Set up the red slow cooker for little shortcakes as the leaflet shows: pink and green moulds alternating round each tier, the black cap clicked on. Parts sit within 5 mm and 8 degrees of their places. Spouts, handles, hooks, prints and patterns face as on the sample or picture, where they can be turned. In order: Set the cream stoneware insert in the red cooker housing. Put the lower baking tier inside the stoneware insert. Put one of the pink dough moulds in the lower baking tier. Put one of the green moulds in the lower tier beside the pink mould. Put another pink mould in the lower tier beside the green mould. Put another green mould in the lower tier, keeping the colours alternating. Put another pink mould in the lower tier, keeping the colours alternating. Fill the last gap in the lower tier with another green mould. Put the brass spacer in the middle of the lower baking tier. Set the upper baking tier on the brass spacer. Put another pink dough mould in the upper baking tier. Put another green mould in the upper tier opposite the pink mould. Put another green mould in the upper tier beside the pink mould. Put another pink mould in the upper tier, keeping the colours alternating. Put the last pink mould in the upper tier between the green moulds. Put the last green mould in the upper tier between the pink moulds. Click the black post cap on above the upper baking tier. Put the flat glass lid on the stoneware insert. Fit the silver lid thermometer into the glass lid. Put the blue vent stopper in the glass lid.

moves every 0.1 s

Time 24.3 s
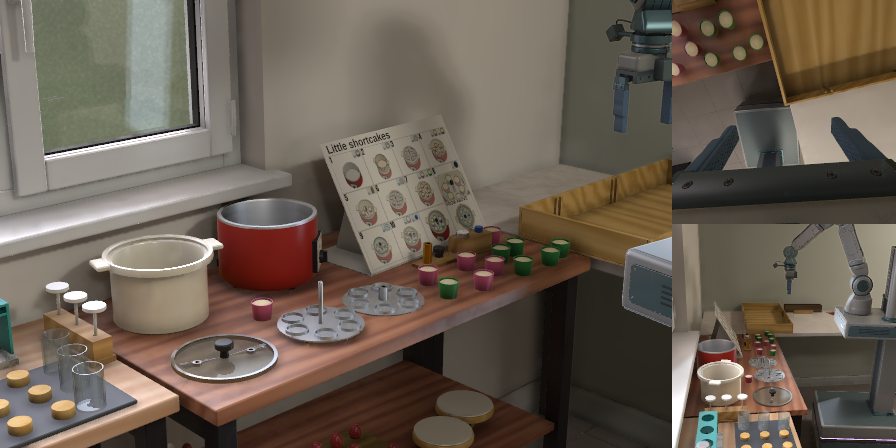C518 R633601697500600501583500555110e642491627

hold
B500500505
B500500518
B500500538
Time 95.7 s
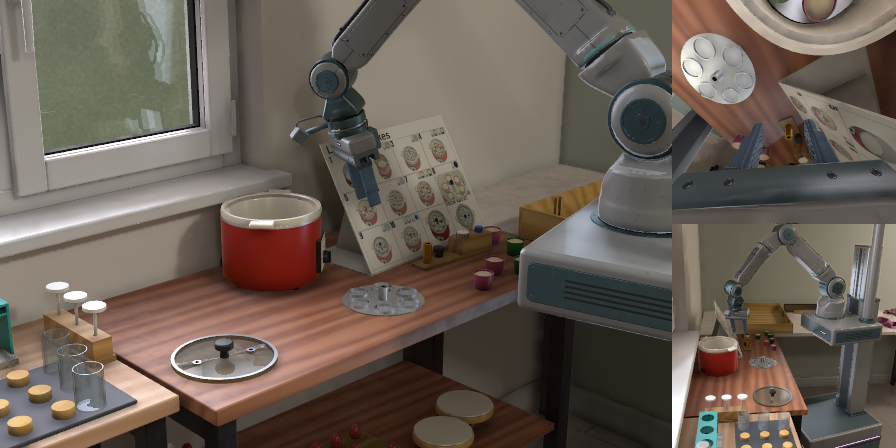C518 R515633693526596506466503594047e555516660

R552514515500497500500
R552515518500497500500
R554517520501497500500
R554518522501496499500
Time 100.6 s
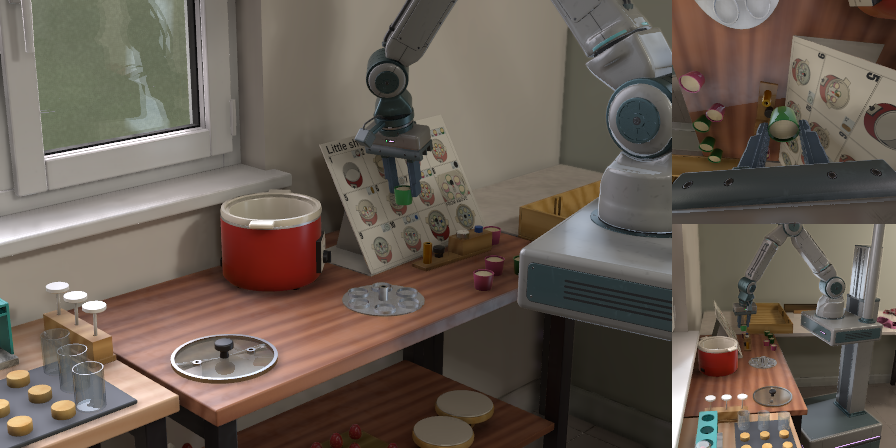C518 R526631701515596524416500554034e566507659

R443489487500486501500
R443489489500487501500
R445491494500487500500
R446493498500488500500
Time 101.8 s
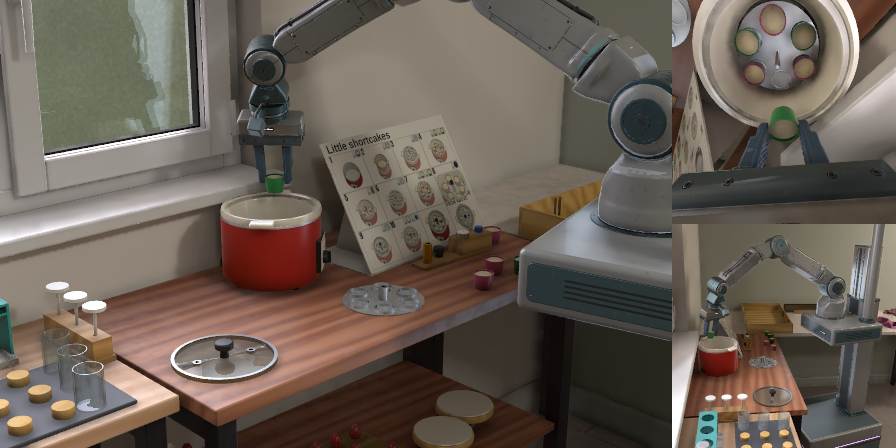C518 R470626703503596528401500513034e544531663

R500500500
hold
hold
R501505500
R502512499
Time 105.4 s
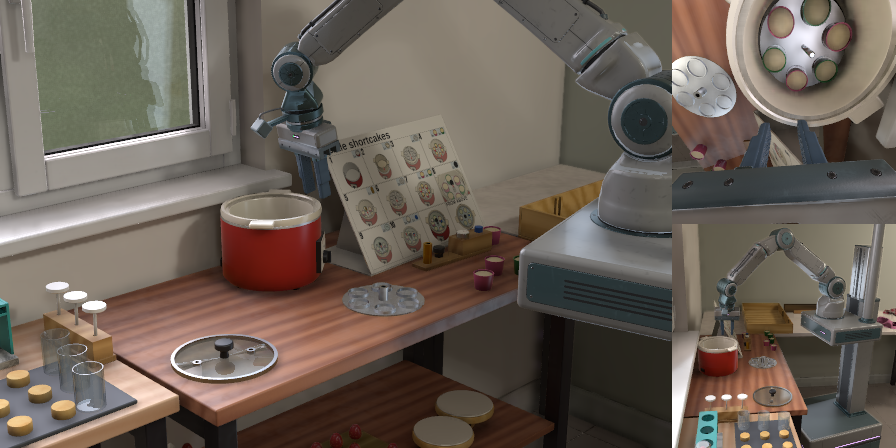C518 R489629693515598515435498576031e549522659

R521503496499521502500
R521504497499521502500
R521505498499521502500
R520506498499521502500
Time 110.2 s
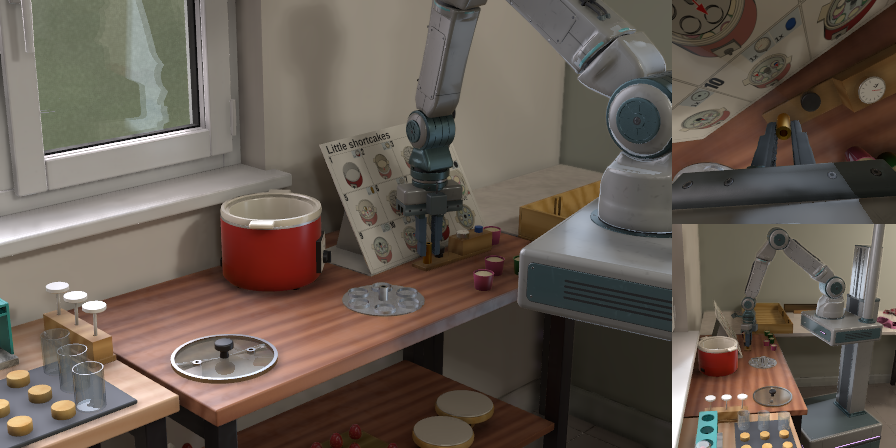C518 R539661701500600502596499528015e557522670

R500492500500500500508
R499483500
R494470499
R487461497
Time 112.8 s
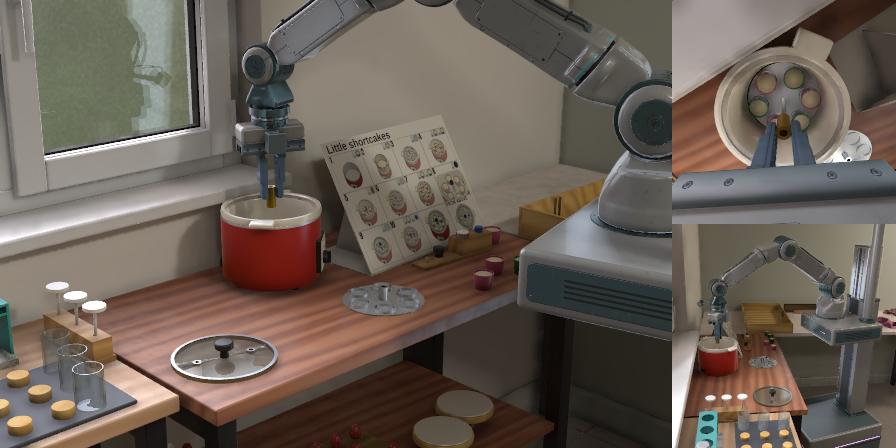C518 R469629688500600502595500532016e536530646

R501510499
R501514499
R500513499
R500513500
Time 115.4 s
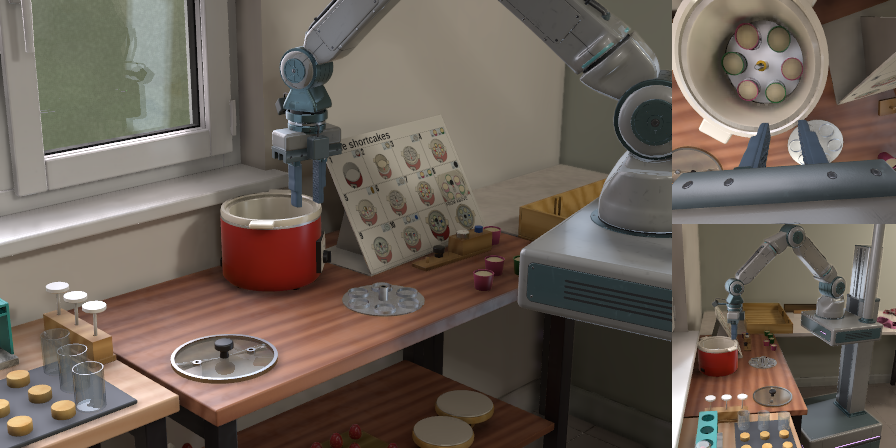C518 R487630677499600501582500558033e545517643

R549521473499479499500
R546530476500479499500
R542538478500479499500
R538542481499479499500
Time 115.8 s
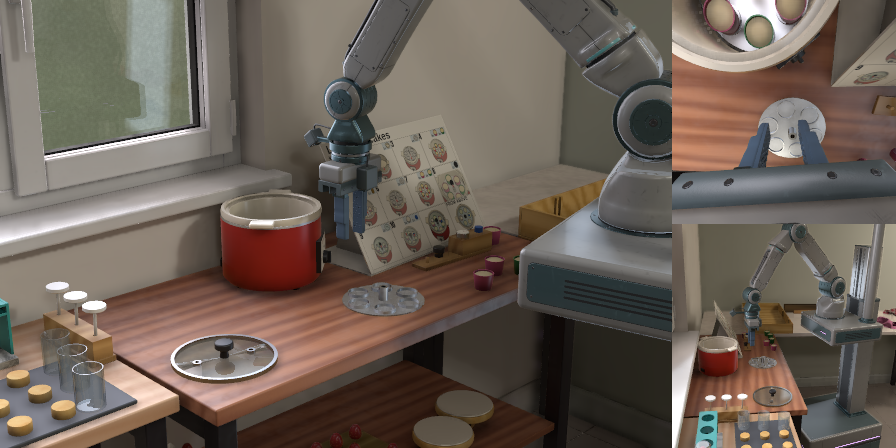C518 R505643667500600501561499579033e550512643

R535543483499480500500
R531539485499482500500
R524529488500487500500
R515518493500492500500
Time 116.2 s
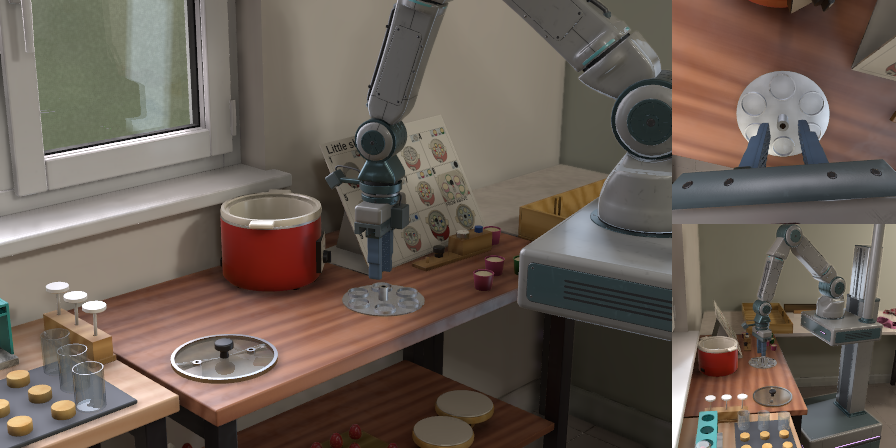C518 R516657662500600500543500591033e547517648

R507508497500496500500
hold
hold
hold
R499505499
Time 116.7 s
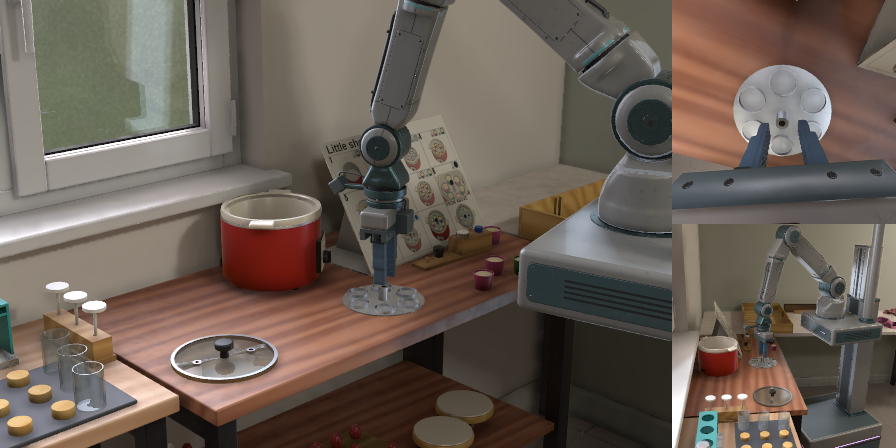C518 R517658661500600500540500592033e546518648

R498511499
R498517499
R499518500
R500517500
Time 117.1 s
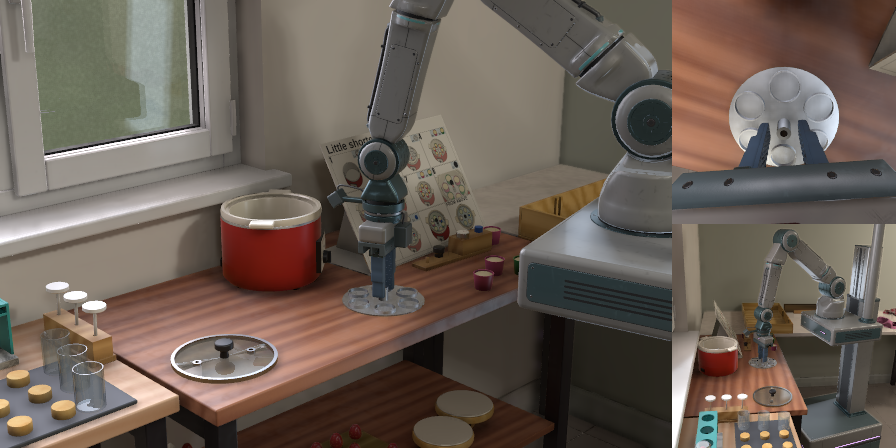C518 R516664661500600500540500591033e543522649

R499512500
R500507500
hold
hold
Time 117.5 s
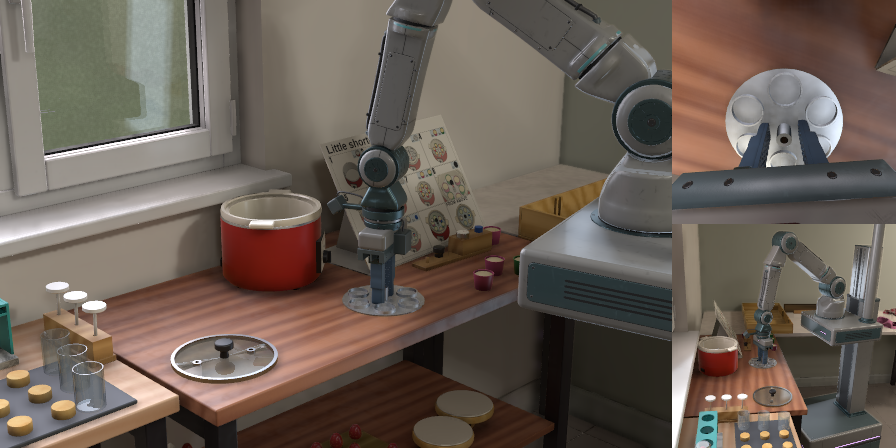C518 R516667661500600500540500591033e541525650

R500502500500500500467
hold
hold
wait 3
R500495500
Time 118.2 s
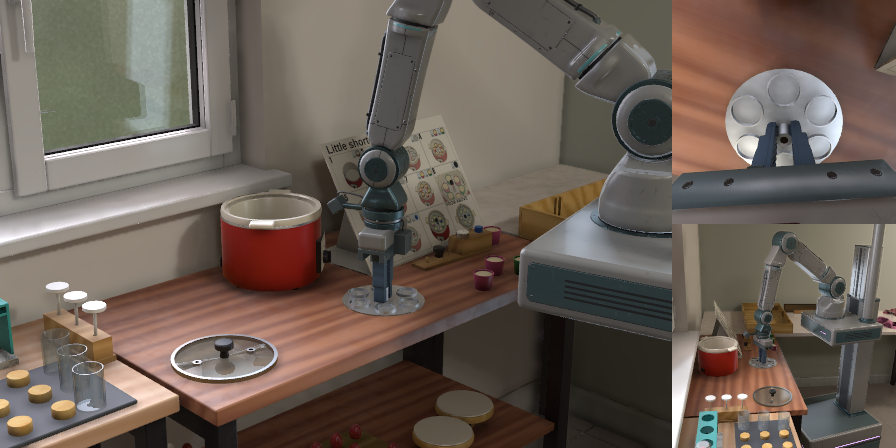C518 R516667661500600501541500591015e541525649

R500486500
R498469501
R496456502500501500500
R491446504500502500500
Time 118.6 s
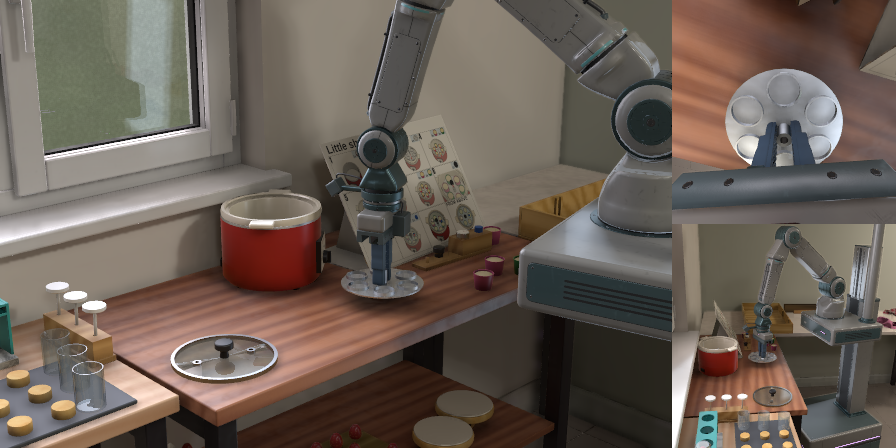C518 R515656661500600500541500591015e547517647

R487444507500503499500
R480445511
R474450515500502500500
R466459520500502500500
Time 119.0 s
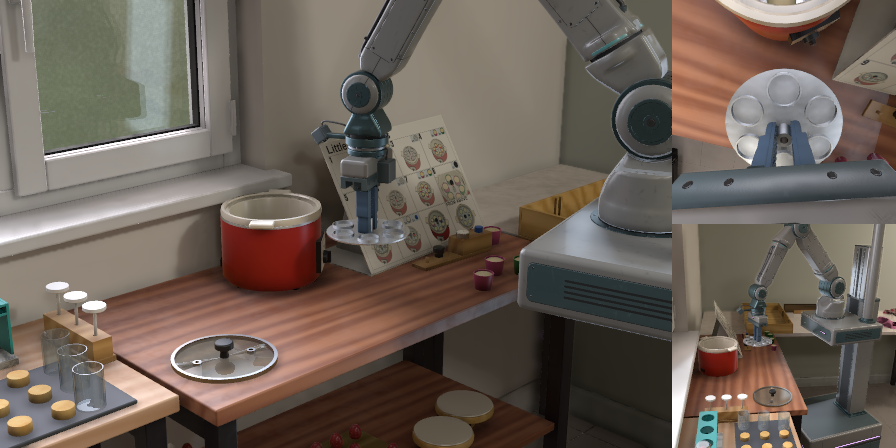C518 R508635665500600500544500590015e557506643

R459468524500503500500
R453481527500503500500
R450492529
R450502531500502501500
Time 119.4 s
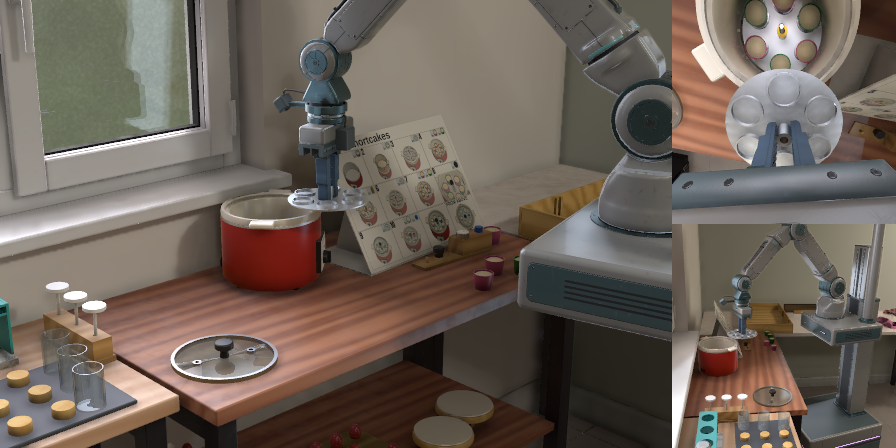C518 R491625676501600500547500588015e552512647

R451506530500503501500
R457507527
R463506522500502501500
R474505517
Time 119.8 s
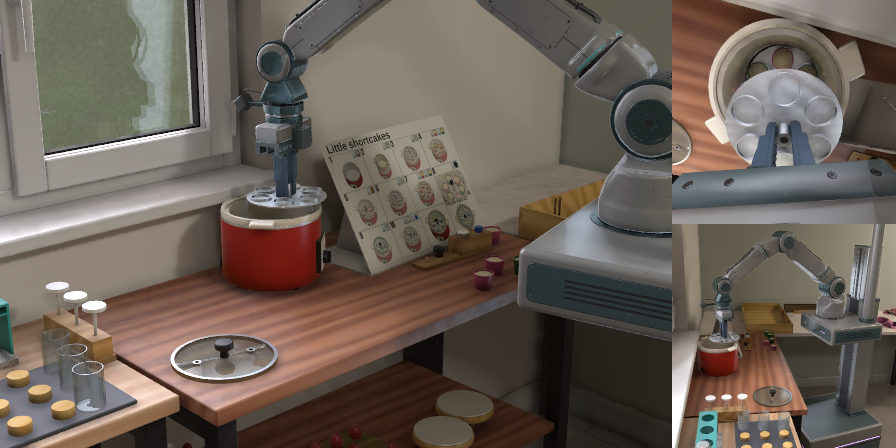C518 R474628687500600500549500587015e542526653

R482503511
R490501506
R495500503
R499500501
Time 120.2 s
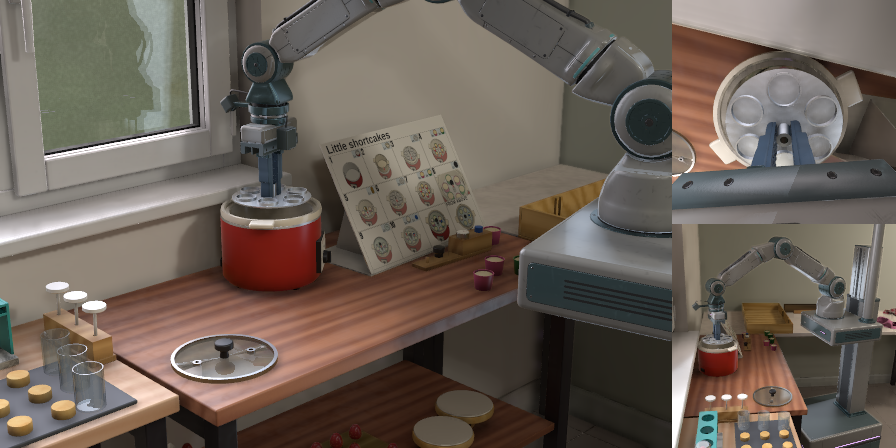C518 R469629690500600500550500587015e539531655

hold
hold
R500506499500501500500
R500514498500502499500
R500521498500502499500
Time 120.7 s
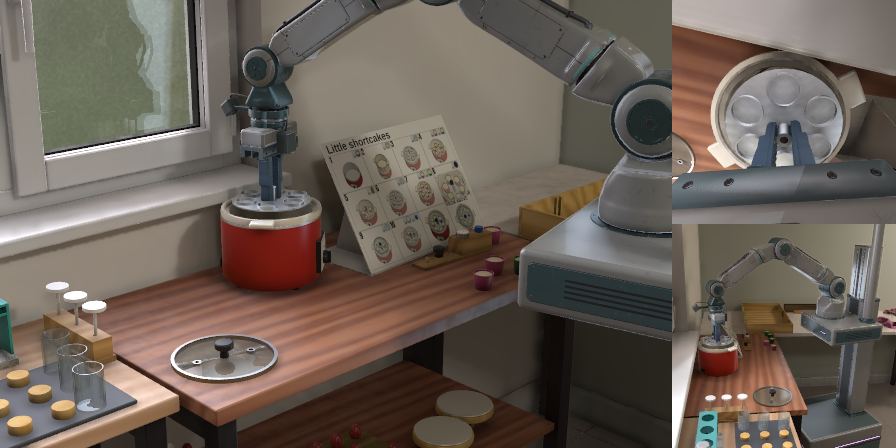C518 R469631690500600500551500586015e538532655

R500522499
R501520500
R501520500
R501527500
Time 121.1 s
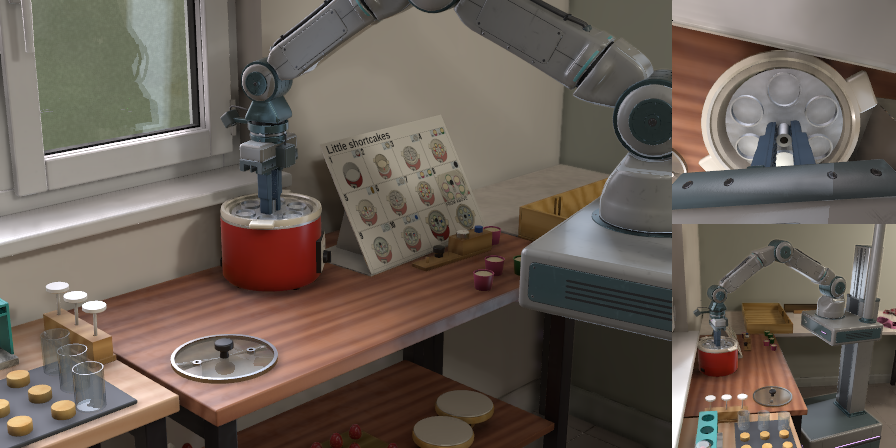C518 R468636690500600505552496585015e536534653

R501535499
R501539499
R502535502492500499510
R503533503
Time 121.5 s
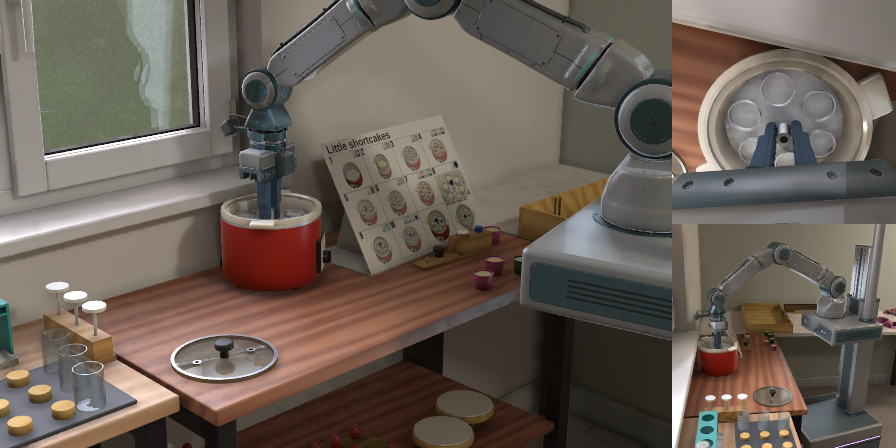C518 R468639689499600501552500586022e535537655

R497504501500500499500
hold
hold
R501504500500500501489
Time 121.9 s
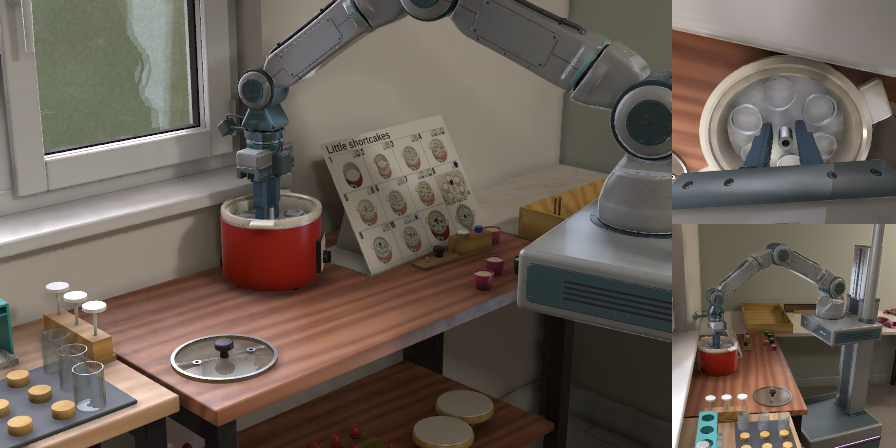C518 R467639690500600501552499586026e535538655

R500504500
R500503499
R500502499
R500501499
R500500499500500500510
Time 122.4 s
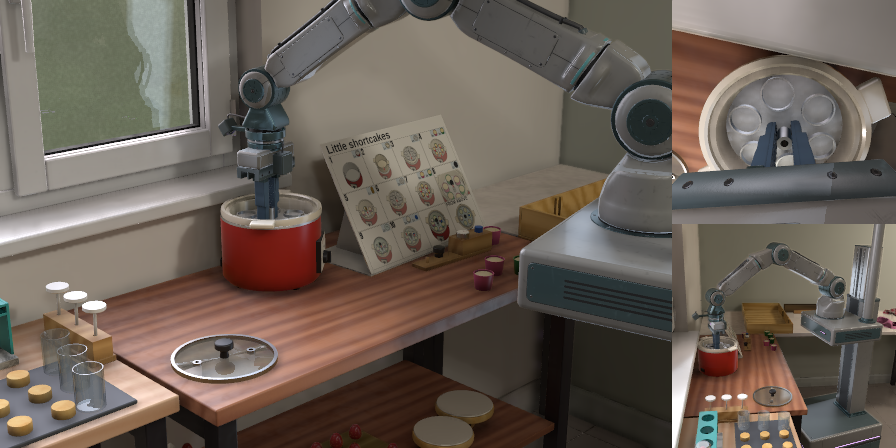C518 R467639690499600501552499585015e535537655

R500498499
R501496499500502500500
R502494500500506500500
R502495501500509500500
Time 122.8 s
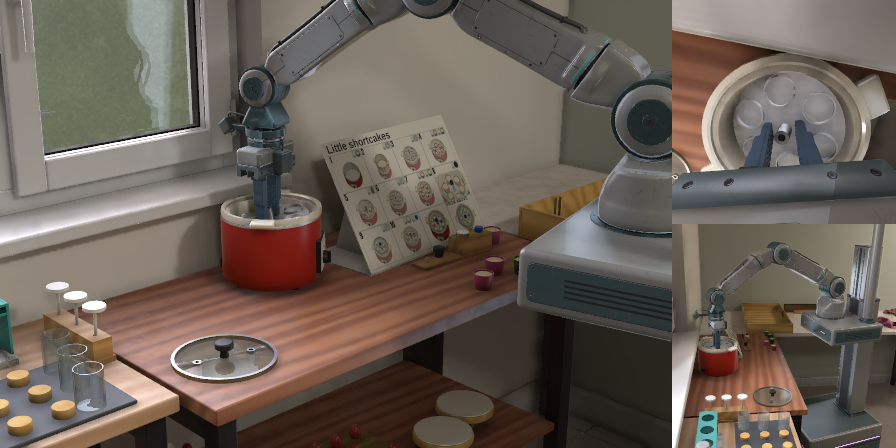C518 R467638689500600501555499584025e536536654

R502496502500510500500
R502498502500508500500
R502499502500505500500
hold
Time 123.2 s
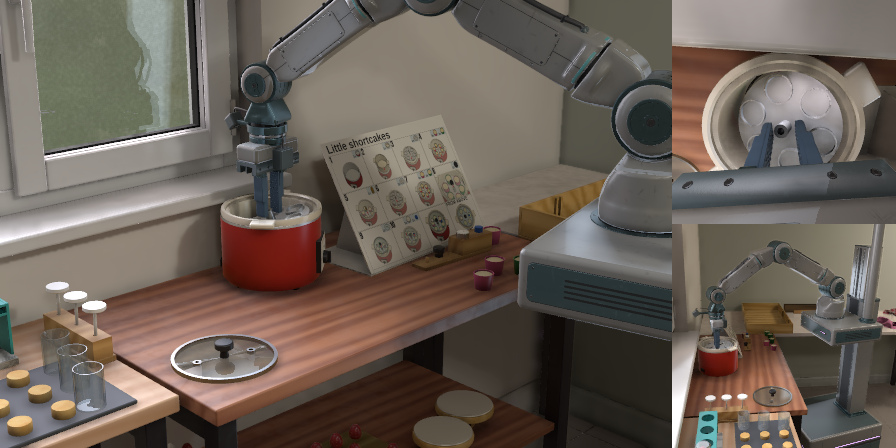C518 R468637690500600501563499577025e536535654

hold
hold
hold
hold
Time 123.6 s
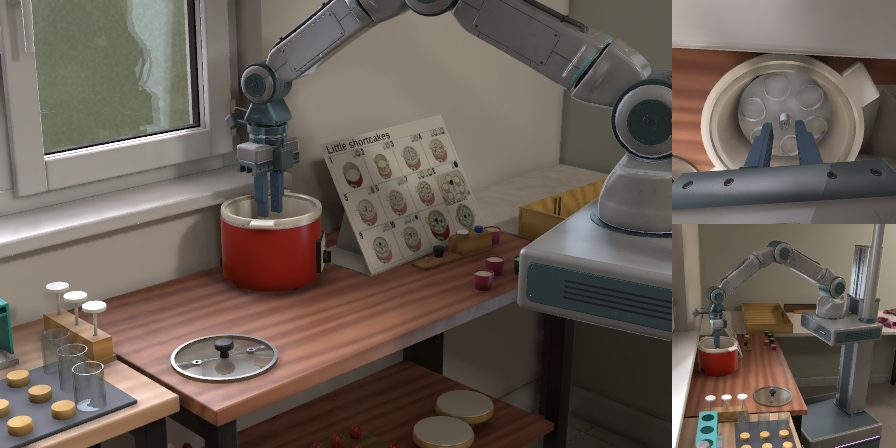C518 R468637690500600501564499577025e536535654

R501506499
R503513499
R503521498
R502524499499500500500
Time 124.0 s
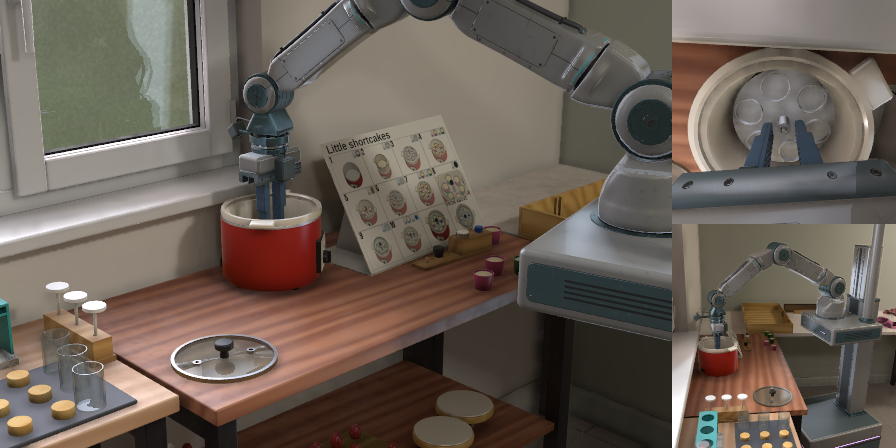C518 R469643690500600501564499577025e535537654

R501521499
R501516500
R500508499
hold
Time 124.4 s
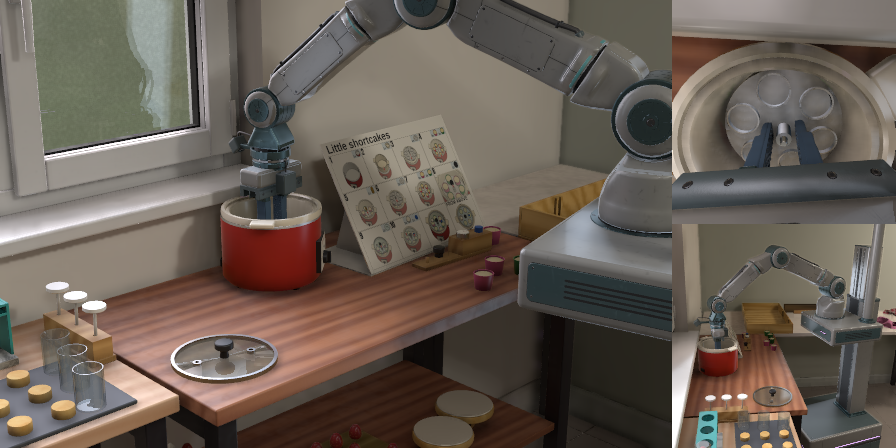C518 R469648689500600500564500577025e534541655

hold
R500502500500500500497
hold
R500502499500500500497
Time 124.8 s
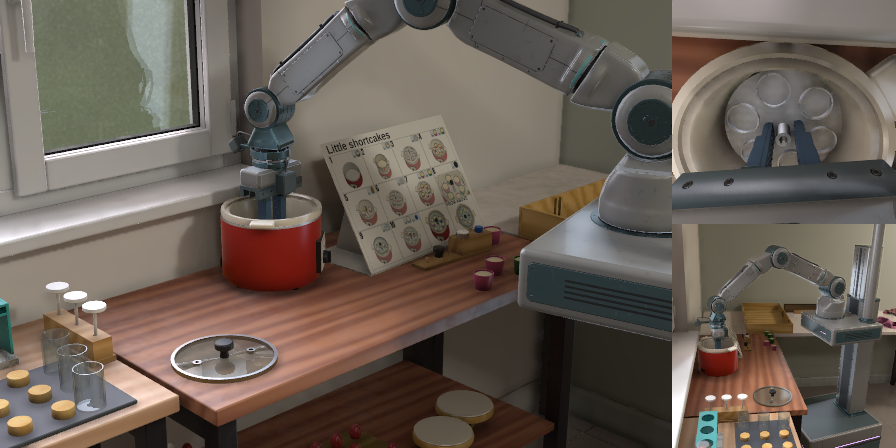C518 R469648690500600501564500577023e534541655

hold
R500502499500500500497
hold
R500502500500500500497
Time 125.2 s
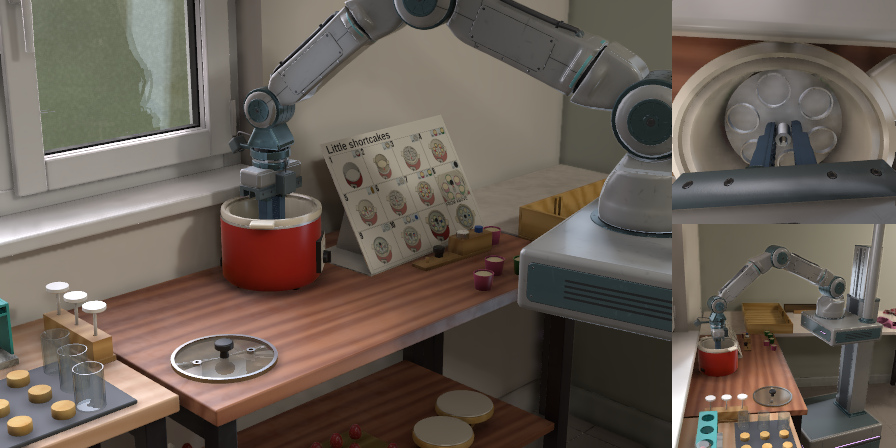C518 R469648689499600501564500577015e534540655

hold
R500502500500500500497
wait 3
R500501500500502500500
R500500501500504500500
R500501501500506500500
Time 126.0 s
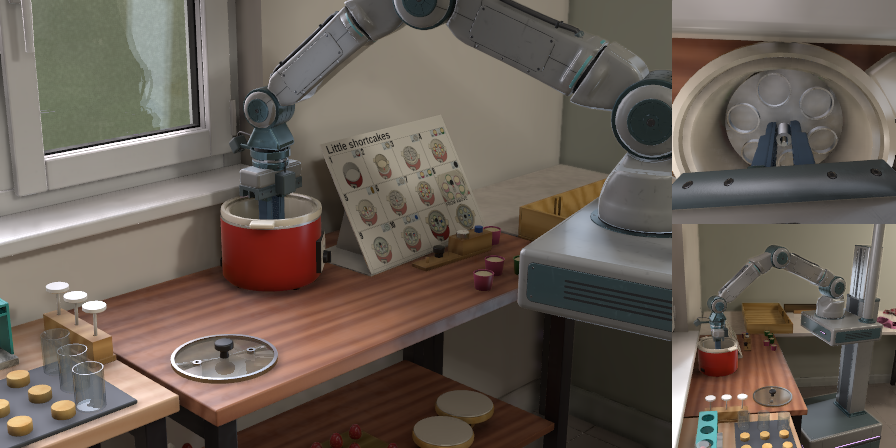C518 R469648689500600501566500575015e533540655

R500502500500505500511
R501502500500503500500
hold
hold
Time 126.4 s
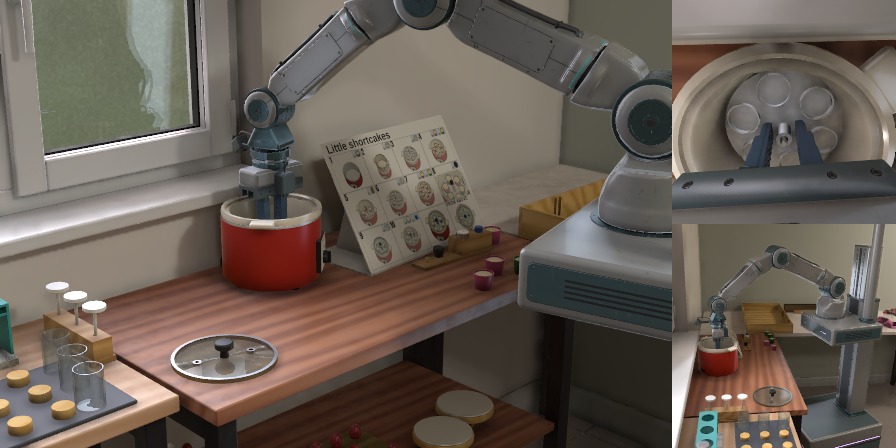C518 R469648690499600501569500572026e533540654

hold
R500502500
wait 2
R500495500
R501487500
R502473500
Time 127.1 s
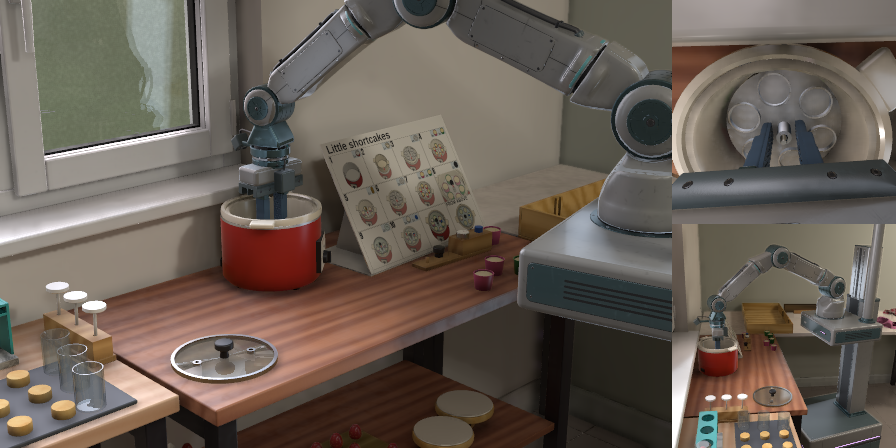C518 R469646690500600501569500572026e534539654

R506463500
R517462500
R531468501500500500521
R545478502
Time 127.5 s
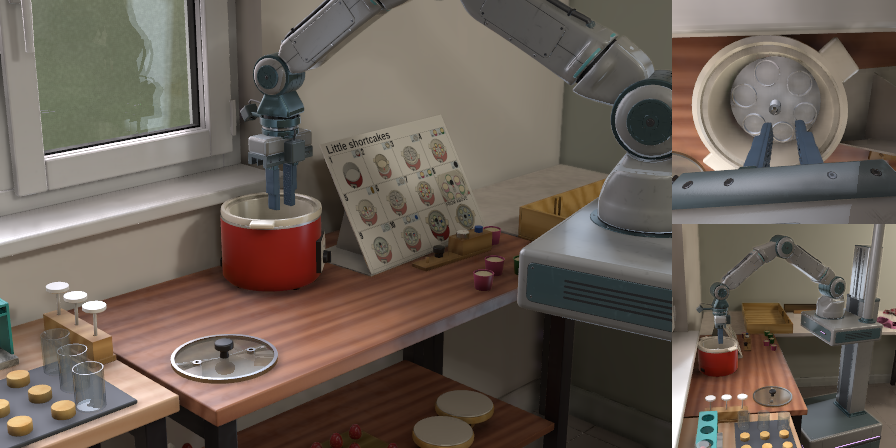C518 R475632689499600501569500572038e540527652

R553487503
R558498503
R559505504
R559510504
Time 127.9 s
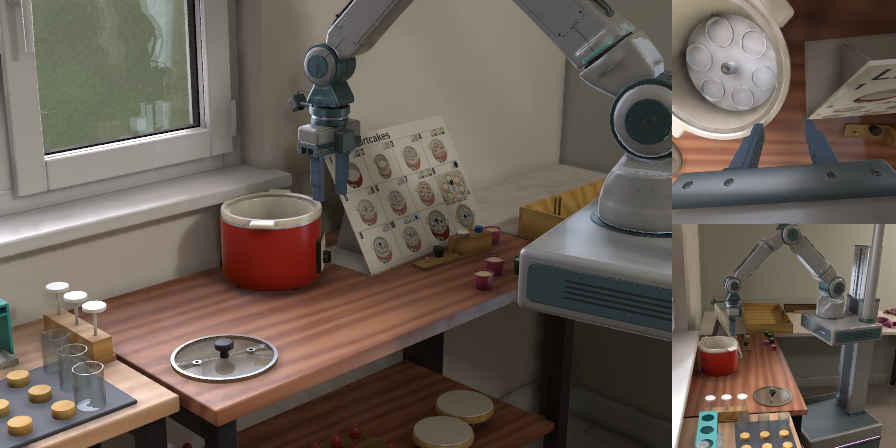C518 R498630690499600501569500572047e552514652

R557513503
R557517503
R556519503
R556521504
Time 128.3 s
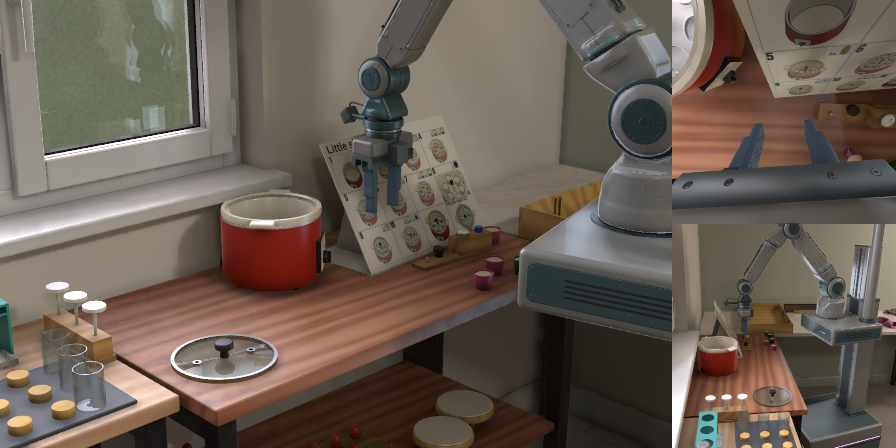C518 R520637691499600501569500572047e561509656

R555521504
R555522504
R554522503
R554523503
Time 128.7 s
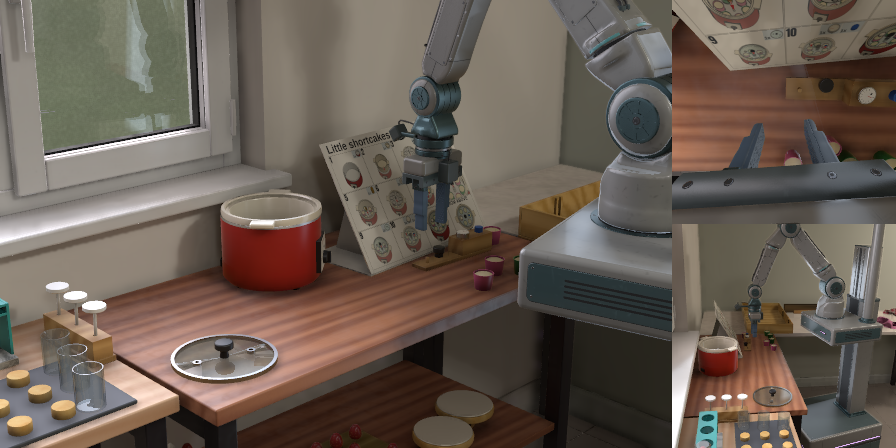C518 R542645692499600501569500572047e568508663

R554523503
R551521504
R545518503
R533513502
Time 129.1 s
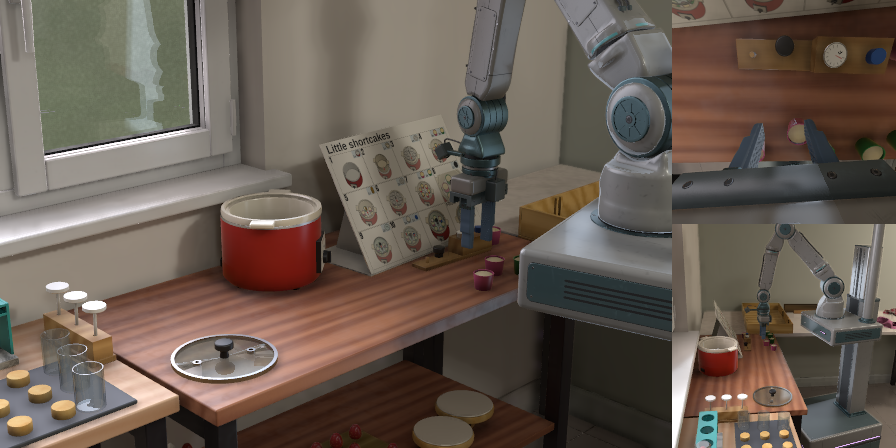C518 R563654693499600501569500572047e575511673

R521508501500500500500
R510503500
hold
hold
